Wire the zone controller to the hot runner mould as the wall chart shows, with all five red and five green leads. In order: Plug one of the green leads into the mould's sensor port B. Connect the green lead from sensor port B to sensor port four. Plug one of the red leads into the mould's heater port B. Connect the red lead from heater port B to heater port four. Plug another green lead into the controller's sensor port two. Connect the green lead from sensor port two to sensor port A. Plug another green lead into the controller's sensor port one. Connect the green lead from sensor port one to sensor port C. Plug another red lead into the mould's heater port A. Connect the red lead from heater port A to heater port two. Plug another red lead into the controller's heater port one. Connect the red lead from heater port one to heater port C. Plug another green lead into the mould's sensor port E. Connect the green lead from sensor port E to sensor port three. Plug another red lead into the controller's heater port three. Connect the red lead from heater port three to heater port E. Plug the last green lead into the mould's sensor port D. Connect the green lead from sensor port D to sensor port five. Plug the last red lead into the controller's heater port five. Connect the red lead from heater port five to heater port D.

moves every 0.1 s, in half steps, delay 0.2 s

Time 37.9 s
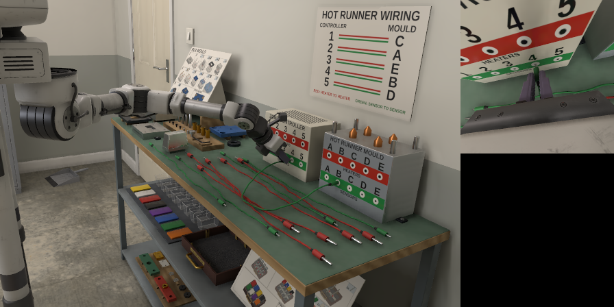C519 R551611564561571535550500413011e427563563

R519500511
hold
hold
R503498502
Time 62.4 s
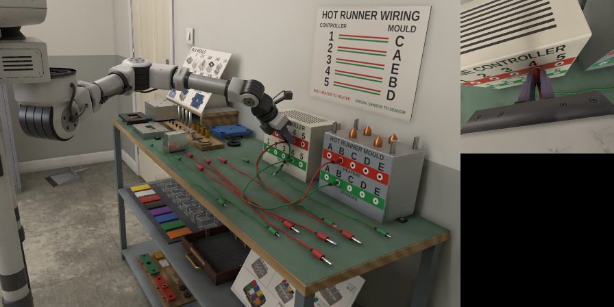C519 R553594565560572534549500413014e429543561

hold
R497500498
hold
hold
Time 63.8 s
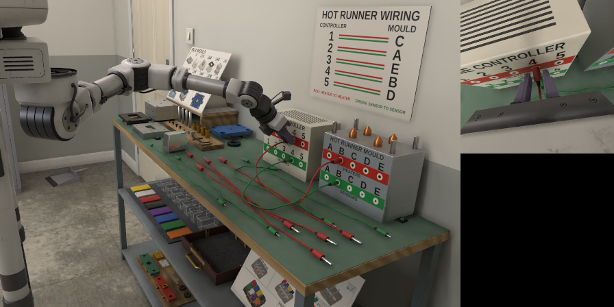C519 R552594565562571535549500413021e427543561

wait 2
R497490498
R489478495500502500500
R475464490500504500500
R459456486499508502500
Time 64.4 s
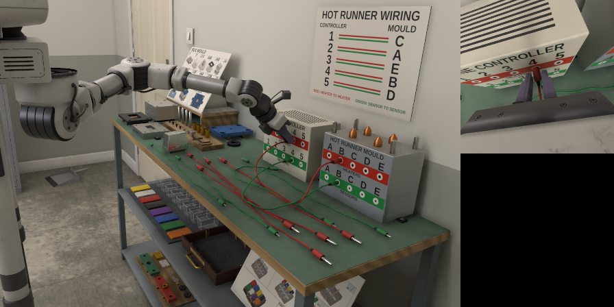C519 R551592565562571534548500412019e426542561

R440456485499518502500
R426462488500526500500
R426476502500532500500
R434488515500536500500
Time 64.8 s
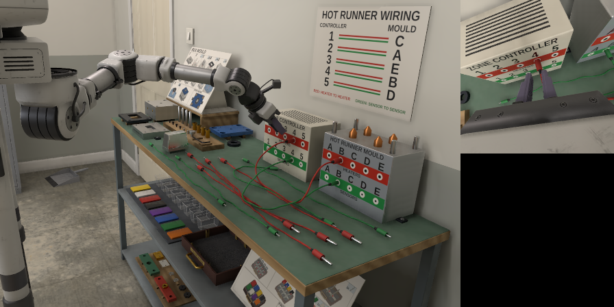C519 R540583562565571527538500408019e413537564

R446500526497538501500
R454508531497538501500
R464518538500538500500
R474530541500538500500
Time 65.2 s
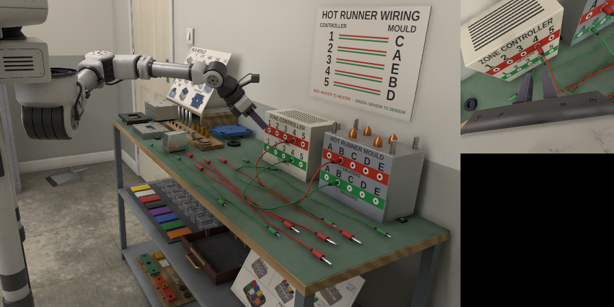C519 R528582566570571509513500401019e396541566

R490554542499534502500
R504576539499530502500
R517592531500524500500
R526594523500516500500
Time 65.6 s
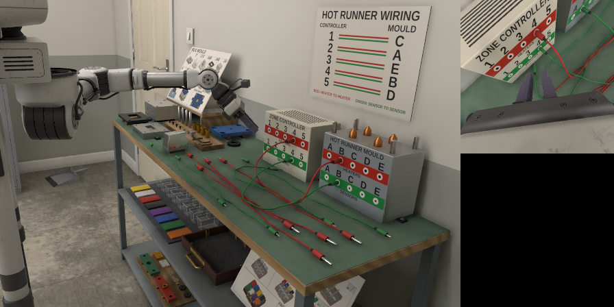C519 R525592575570571492489500401019e394555568

R527584514500510500500
R526568508
R518550505503502499500
R512534504
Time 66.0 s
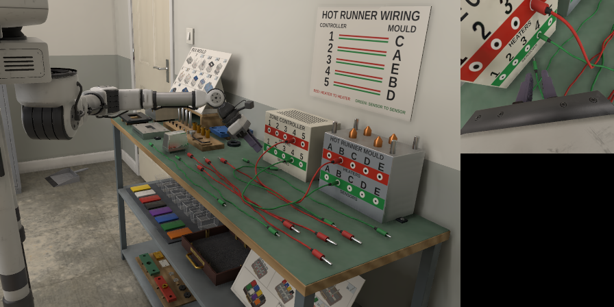C519 R531609578569571486480499402019e401568567

R506518502
hold
hold
hold
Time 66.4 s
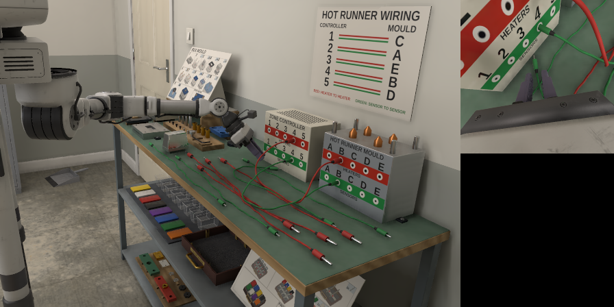C519 R532614579569571486480501402019e403570567

R500500500
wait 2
R508504498
R518508498
R529516496
R536520498
R534524497
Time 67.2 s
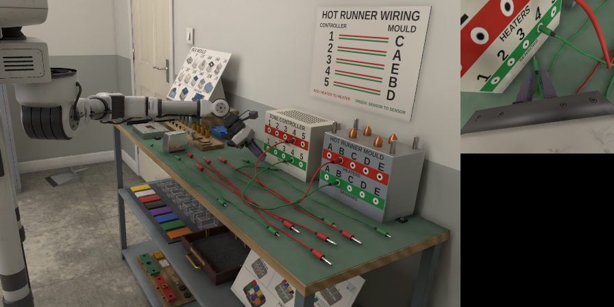C519 R535615579569571486480500402019e407571566

R528526498
R518524498500500500500
R511518498
R506510499
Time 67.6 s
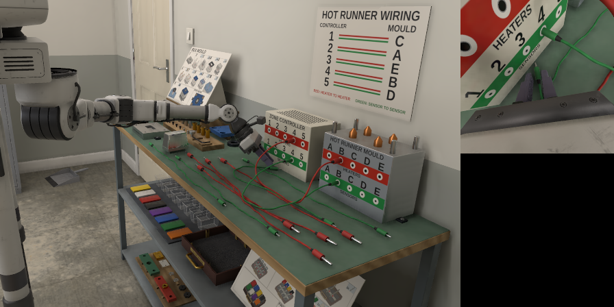C519 R541620578569571486480500402019e413573565

R503506499
hold
hold
R500500500500500500481
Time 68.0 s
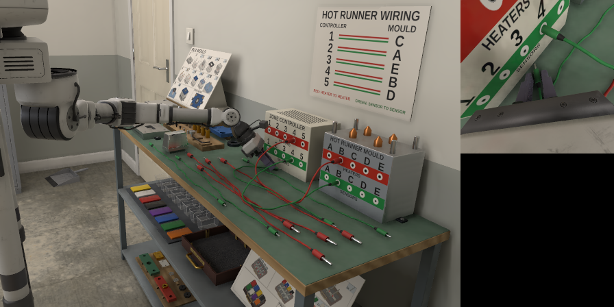C519 R542622578569571486480500402019e414574565

hold
hold
hold
hold
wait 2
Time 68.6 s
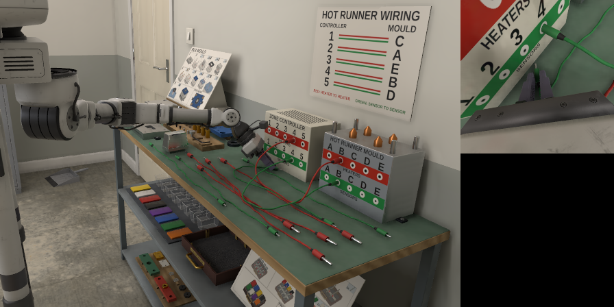C519 R542622578569571486480500402011e414574565

hold
R500488500
R498476499500498500500
R490460498500494500500
R480450494500488500500
R467450492500476500500
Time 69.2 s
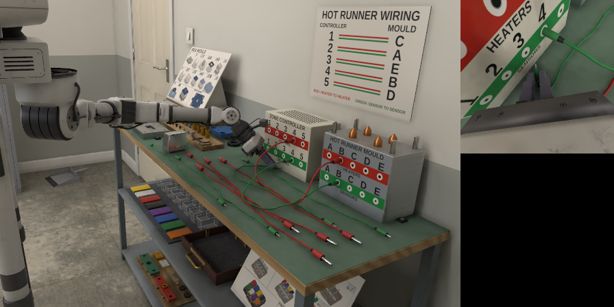C519 R542619578569571487481500402011e412571566

R459458489500468500500
R456472489499464497500
R460482492499462497500
R467492499498460499500
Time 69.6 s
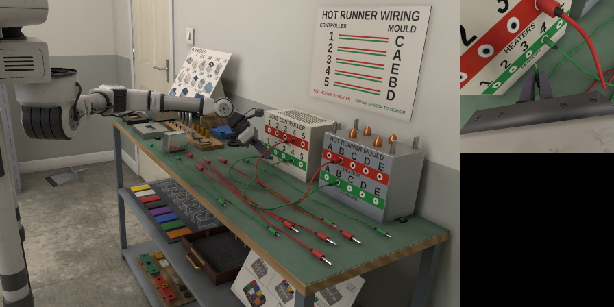C519 R535610576571571500499501400011e402560568

R478498504500458500500
R492506512500458500500
R506508519501460498500
R521510526500466500500
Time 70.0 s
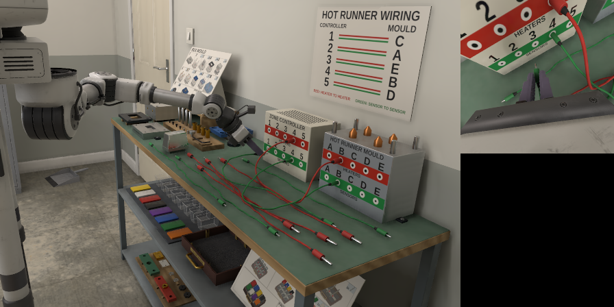C519 R529609576569570519527500404011e399555568

R530512530500472500500
R532512524500484500500
R526508518501492498500
R515504510
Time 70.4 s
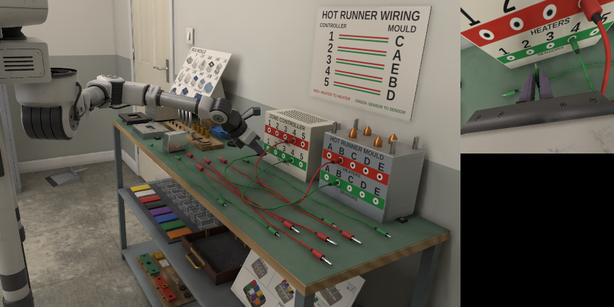C519 R534611581563570534548500412011e408558567

R505500503500500500500
hold
hold
hold
